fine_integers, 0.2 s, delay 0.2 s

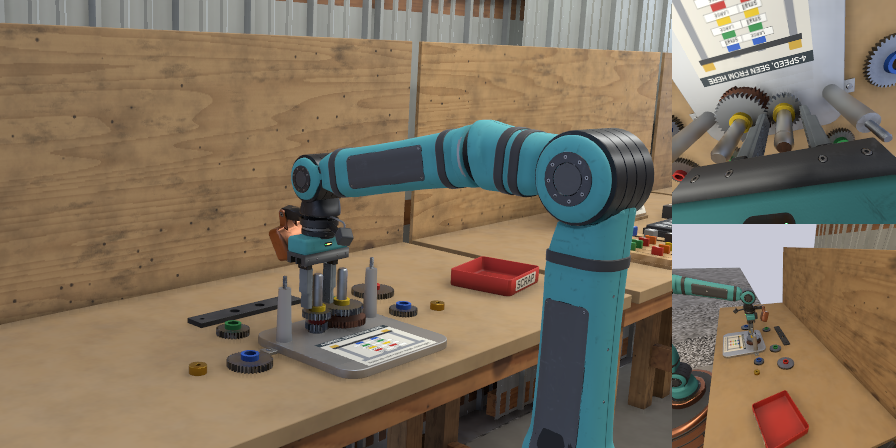R 583 -58 77, 0 0 -100, 4 100 0, 44. Camera -459 1051 525, 66 -73 -20, -74 -67 3
58321,-5848,7736,-570,-31380,18,4364

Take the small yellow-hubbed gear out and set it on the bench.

58320,-5793,7038,-579,-31409,18,4364
